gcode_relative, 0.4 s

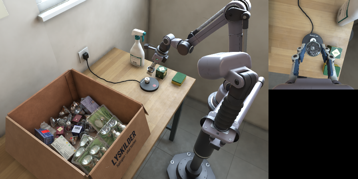R 447 -52 877, 35 4 -94, 15 -99 1, 48. Camera 18 780 1662, 38 -58 -72, -84 -55 0

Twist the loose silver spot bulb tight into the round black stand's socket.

G91 G1 X17.9 Y1.7 Z-12.2 A0.4 B0.2 C-15.0 S42.2
